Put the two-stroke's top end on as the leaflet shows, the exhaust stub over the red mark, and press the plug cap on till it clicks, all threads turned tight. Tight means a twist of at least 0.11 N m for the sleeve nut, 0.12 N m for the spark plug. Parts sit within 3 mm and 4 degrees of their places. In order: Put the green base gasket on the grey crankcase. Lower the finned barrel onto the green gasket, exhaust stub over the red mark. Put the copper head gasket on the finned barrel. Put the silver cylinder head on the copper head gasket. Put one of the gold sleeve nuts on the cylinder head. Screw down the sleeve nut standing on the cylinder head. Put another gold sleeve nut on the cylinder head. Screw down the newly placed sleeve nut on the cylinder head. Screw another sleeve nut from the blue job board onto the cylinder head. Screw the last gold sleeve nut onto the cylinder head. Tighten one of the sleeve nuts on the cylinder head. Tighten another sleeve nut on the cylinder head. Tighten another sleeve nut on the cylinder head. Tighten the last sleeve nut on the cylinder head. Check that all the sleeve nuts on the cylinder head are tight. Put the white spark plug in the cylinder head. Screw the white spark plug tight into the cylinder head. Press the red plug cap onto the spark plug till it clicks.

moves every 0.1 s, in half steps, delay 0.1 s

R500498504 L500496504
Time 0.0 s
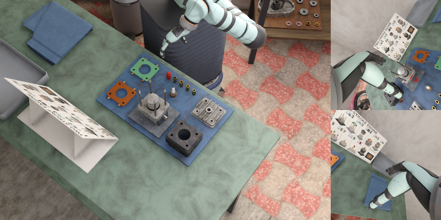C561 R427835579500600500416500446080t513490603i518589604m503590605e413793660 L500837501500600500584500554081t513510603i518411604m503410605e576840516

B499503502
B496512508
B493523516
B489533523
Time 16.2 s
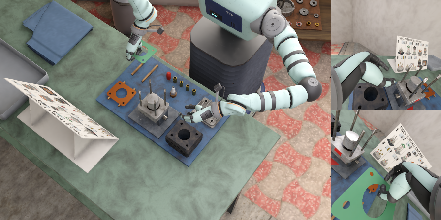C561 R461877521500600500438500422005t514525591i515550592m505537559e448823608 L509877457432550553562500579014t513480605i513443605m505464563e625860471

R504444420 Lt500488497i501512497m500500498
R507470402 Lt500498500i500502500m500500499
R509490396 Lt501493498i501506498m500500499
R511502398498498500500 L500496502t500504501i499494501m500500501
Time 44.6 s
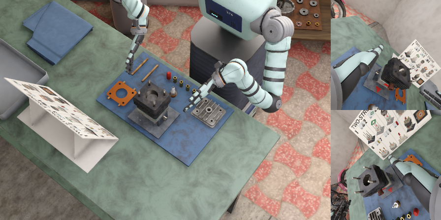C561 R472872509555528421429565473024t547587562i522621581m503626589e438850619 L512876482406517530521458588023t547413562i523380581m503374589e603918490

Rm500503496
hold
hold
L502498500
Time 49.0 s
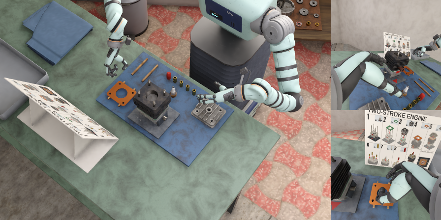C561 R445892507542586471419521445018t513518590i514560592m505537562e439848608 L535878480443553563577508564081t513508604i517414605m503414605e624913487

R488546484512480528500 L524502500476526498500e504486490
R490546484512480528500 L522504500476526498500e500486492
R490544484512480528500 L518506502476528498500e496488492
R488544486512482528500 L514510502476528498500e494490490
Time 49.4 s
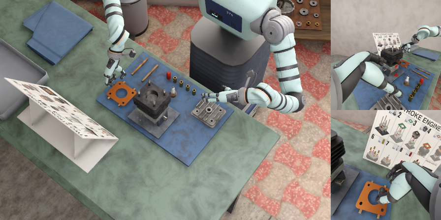C561 R442901504529594483424512436018t513518590i514561591m505537563e440849602 L540880480455564562587516547081t513508604i517414605m503414605e625910486

R488546486512482528500 L512516502476526498500e490494492
R490542486512480528500 L508518502476526498500
R492536488510482524500 L504520502476526498500
R492530490508488520500 L502522504474526498500
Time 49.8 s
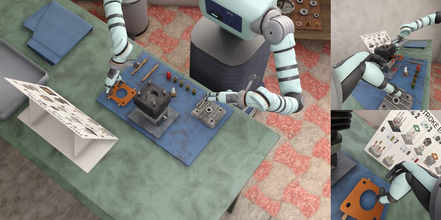C561 R439912501510599496433503425018t513518590i514561591m505537563e441852594 L542885480468575558595521524081t513508604i517414605m503414605e624909485

R496520494506492514500 L500524504474526498500
R498510498504494508500 L498526504476528496500
R500504500 L498526504476528496500e478500496
L498526504476526498500
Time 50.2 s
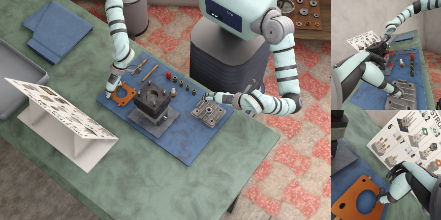C561 R438917499501600500438501422018t513518590i514561591m505537563e442853590 L542892479482587546598522497081t513508604i517414605m503414605e620908483

L498526506476526498500
L500526506476526498500
L500526504474526498500
L500526504474526498500
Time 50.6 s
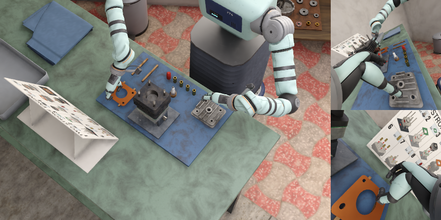C561 R438917499501600500438501422018t513518590i514561591m505537563e442853590 L542898480491594534595518476081t513508604i517414605m503414605e618908483

L500528504476526498500
L498526506476526498500e480508502
L498526506476526498500
L500526506476526498500
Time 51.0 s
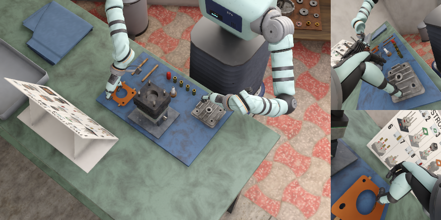C561 R438917499501600500438501422018t513518590i514561591m505537563e442853590 L542905480497599516588510454081t513508604i517414605m503414605e615909483

L502522504480522498500
L502516504484518500500
L500510504488512500500
L500506502492508498500
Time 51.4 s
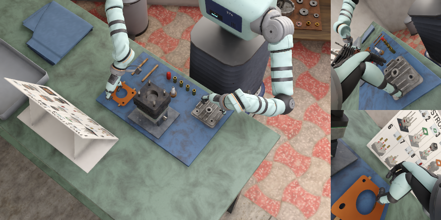C561 R438917499501600500438501422018t513518590i514561591m505537563e442853590 L542911480499600502579501439081t513508604i517414605m503414605e613910484

hold
hold
R500500502
R500512504500500502500
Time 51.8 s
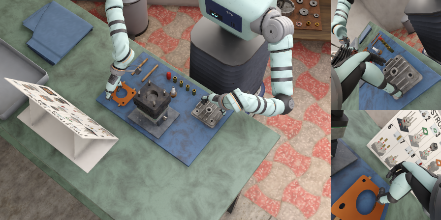C561 R438917499501600500438501422018t513518590i514561591m505537563e442853590 L542911480500600500578500438081t513508604i517414605m503414605e613910483

R500526506
R502538506
R502542504
R500532502500498502500
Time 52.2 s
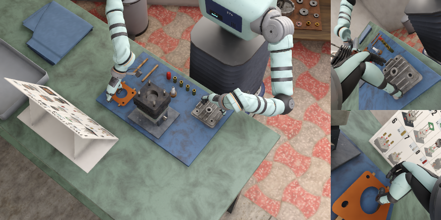C561 R438924500500600500438500422018t513518590i514561591m505537563e442856590 L542911480500600500578500438081t513508604i517414605m503414605e613910483

R500522504
R502510504
R502500502
hold
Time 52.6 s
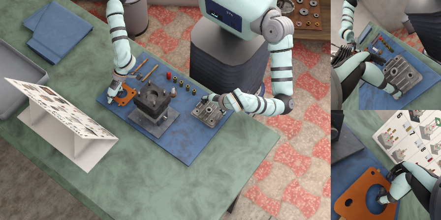C561 R438929500499600500438500421018t513518590i514561591m505537563e442859589 L542911480500600500578500438081t513508604i517414605m503414605e613910483

hold
Rt501505500i500495500
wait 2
Ri501495500
Rt500502500
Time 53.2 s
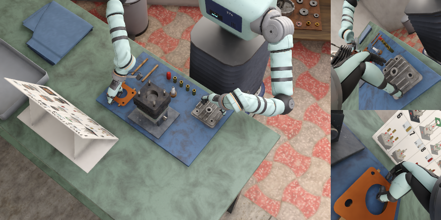C561 R438929500499600500438500421012t514522591i514556591m505537563e442859589 L542911480500600500578500438081t513508604i517414605m503414605e613910483

Rt500502500i500495500
Rt500503500i500495500
Rt500500499i500498499
Rt501505498i501494497m500500498
Ri501495497m500500497
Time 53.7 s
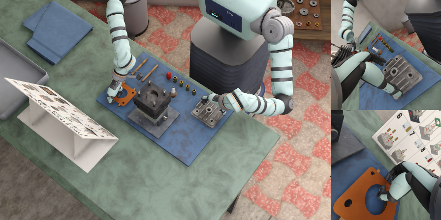C561 R437928500499600500438500421008t514524590i515552591m505537562e442859589 L542911480500600500578500438081t513508604i517414605m503414605e613910483

Rt501503499i501496499
Rm500500497
hold
Rt500503499m500500499
hold
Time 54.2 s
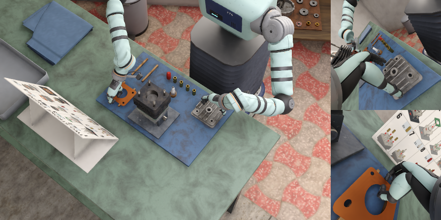C561 R437928500499600500438500421007t514525590i515551592m505537558e442859589 L542911480500600500578500438081t513508604i517414605m503414605e613910483

R502490502
R500476502
R502450500
R504422500
R508404500
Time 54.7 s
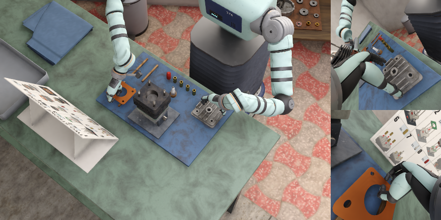C561 R437923500499600500438500421007t514525591i515551592m505537558e442856590 L542911480500600500578500438081t513508604i517414605m503414605e613910483

R508394498
R508392496
R508392496
R510390496500502498500
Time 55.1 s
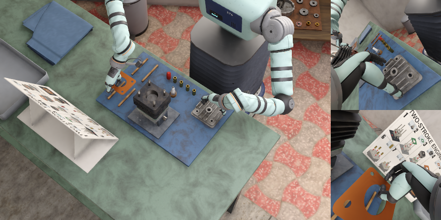C561 R439898499499600500438500421007t514525591i515551592m505537558e444842592 L542911480500600500578500438081t513508604i517414605m503414605e613910483

R510390494
R520398488
R536406476
R554426462 L502498502
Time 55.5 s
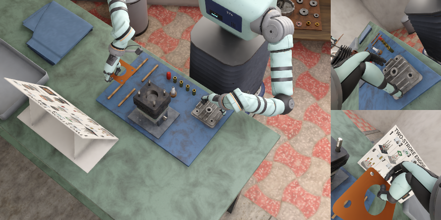C561 R442878497500600500438500422007t514525591i515551592m505537558e447834590 L542911480500600500578500438081t513508604i517414605m503414605e613910483

R572456448
R574482446
R564496454
R550502466498500500500
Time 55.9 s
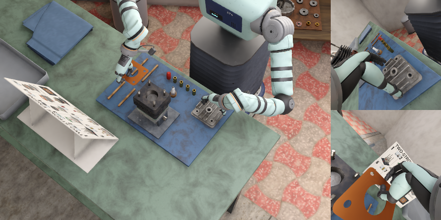C561 R458867485500600501438501422007t514525591i515551592m505537558e458828576 L542911480500600500578500438081t513508604i517414605m503414605e613910483

R534502480
R518498492
hold
R500498502
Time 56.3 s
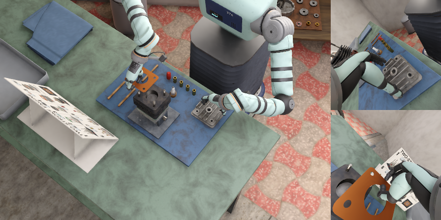C561 R464868480500600500438500422007t514525591i515551592m505537558e461828572 L542911480500600500578500438081t513508604i517414605m503414605e613910483

R500498502
hold
hold
hold
R498496506
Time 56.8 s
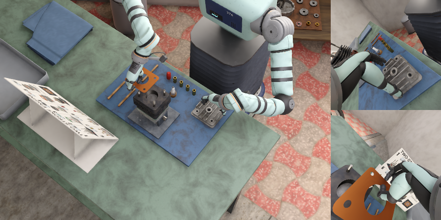C561 R464868480500600500438500422007t514525591i515551592m505537558e461828572 L542911480500600500578500438081t513508604i517414605m503414605e613910483

hold
hold
hold
R510500496
R520504486502500500500
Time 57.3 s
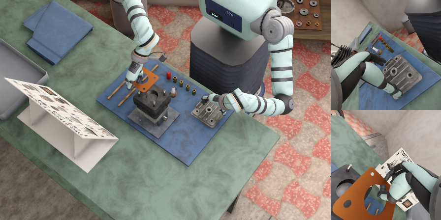C561 R464868480500600500438500422007t514525591i515551592m505537558e461828572 L542911480500600500578500438081t513508604i517414605m503414605e613910483

R532508474506500500500
R540514466506500500500
R534522474
R522528486502500500500
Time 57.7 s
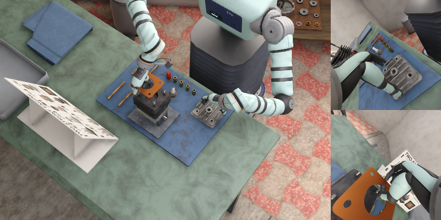C561 R471872474500600504438503422007t514525591i515551592m505537558e468830564 L542911480500600500578500438081t513508604i517414605m503414605e613910483

R510526496
R502520502
R498514504
R500510504
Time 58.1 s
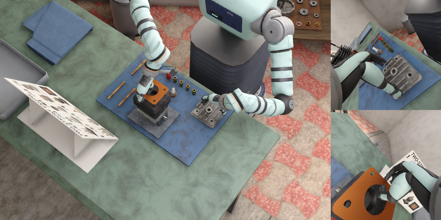C561 R473877472500600504438504422007t514525591i515551592m505537558e468832562 L542911480500600500578500438081t513508604i517414605m503414605e613910483

R500504504
hold
R500496504
hold
R500498504
R500506504
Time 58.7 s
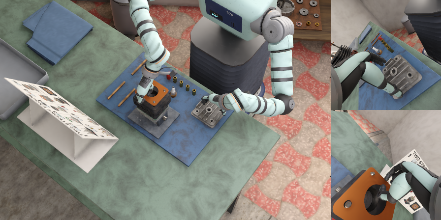C561 R473879472500600504438503422007t514525591i515551592m505537558e468833562 L542911480500600500578500438081t513508604i517414605m503414605e613910483

R500514504
R500518504
R500520504
R500518504
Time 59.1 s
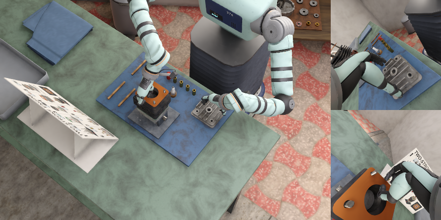C561 R473882472500600504438504422007t514525591i515551592m505537558e467834562 L542911480500600500578500438081t513508604i517414605m503414605e613910483

R500514504
hold
hold
R500496502
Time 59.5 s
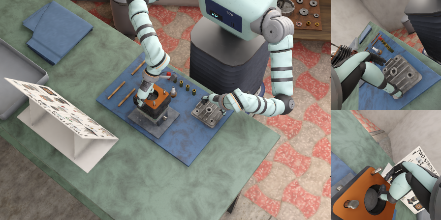C561 R473886472500600504438503422007t514525591i515551592m505537558e467836562 L542911480500600500578500438081t513508604i517414605m503414605e613910483

hold
R500498504t501502499i500498499
Rt500501500i500499500
Rt500499500i500501500
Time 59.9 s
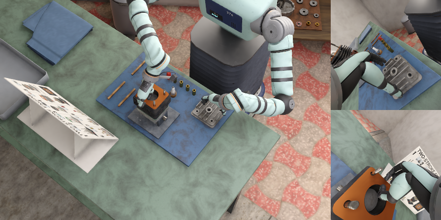C561 R473886472500600504438504422007t514525591i515551592m505537558e467836561 L542911480500600500578500438081t513508604i517414605m503414605e613910483

Rt500498500i500502500
Rt500497500i500503500
Rt500497500i500503500
Rt499494500i499507500m500500501
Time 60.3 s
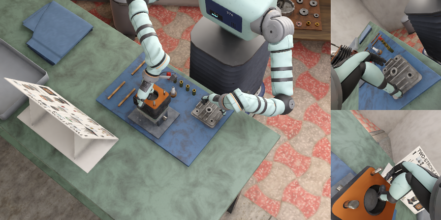C561 R473886472500600504438504422009t514523591i515552591m505537558e467836562 L542911480500600500578500438081t513508604i517414605m503414605e613910483

Rt499497500m500500502
Rm500500503
hold
Rm500500502
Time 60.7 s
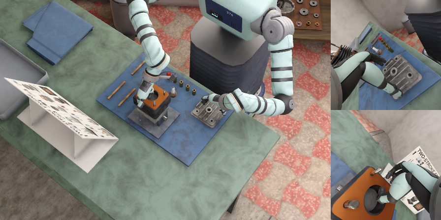C561 R473886472500600504438504422016t514519591i514559591m505537561e467836562 L542911480500600500578500438081t513508604i517414605m503414605e613910483

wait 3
R500494504
R500478504
R500462502
R500446502
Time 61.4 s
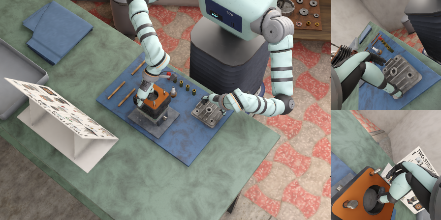C561 R473883472500600504438504422016t514519591i514559591m505537562e467834562 L542911480500600500578500438081t513508604i517414605m503414605e613910483

R500434506
R500430522500502500500
R498432540498506500500
R496444570498510500500
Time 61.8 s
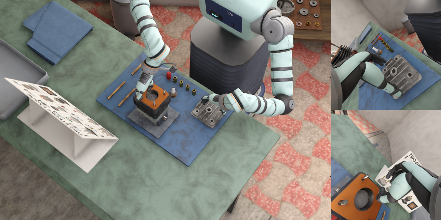C561 R473871474500600504437503422016t514519591i514559591m505537562e469829564 L542911480500600500578500438081t513508604i517414605m503414605e613910483

R495462598498514500500
R495480610498516500500
R495496612500516500500
R497510610500516500500
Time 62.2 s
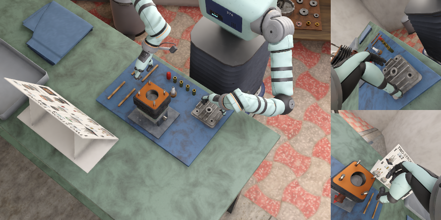C561 R472863495500600501429501430016t514519591i514559591m505537562e459819584 L542911480500600500578500438081t513508604i517414605m503414605e613910483

R499518606500516500500e466500570
R501520594500514500500
R502520578500512500500
R500516556502508500500
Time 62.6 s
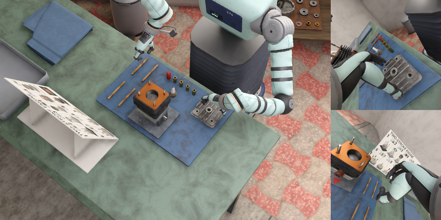C561 R472867517500600499422499438016t514519591i514559591m505537562e453818599 L542911480500600500578500438081t513508604i517414605m503414605e613910484

R500510536502506500500
R502504518
hold
hold
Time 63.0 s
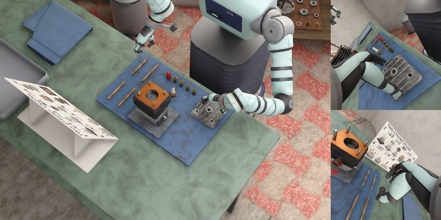C561 R472869523500600500419499441016t514519591i514559591m505537562e452818602 L542911480500600500578500438081t513508604i517414605m503414605e613910483

R500496502
L500498502
L498510504
L496524504
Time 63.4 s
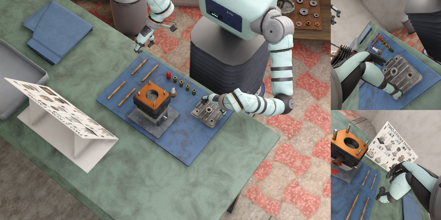C561 R472869523500600500419500441016t514519591i514559591m505537562e452818602 L542912480500600500578500438081t513508604i517414605m503414605e613910483

L494534504500498502500e488534524
L494540504e486538530
L498532504e490528524
L500520502
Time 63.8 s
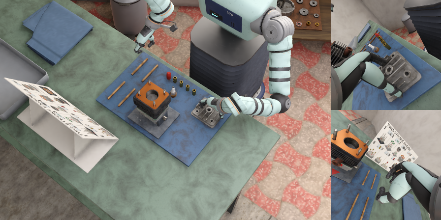C561 R472869523500600500419500441016t514519591i514559591m505537562e452819602 L541920480499600500579501438081t513508604i517414605m503414605e612917488

L500510502
hold
Lm500498500
hold
Lt500496500i500503500m500502500
Lt500494500i500505500m500504499
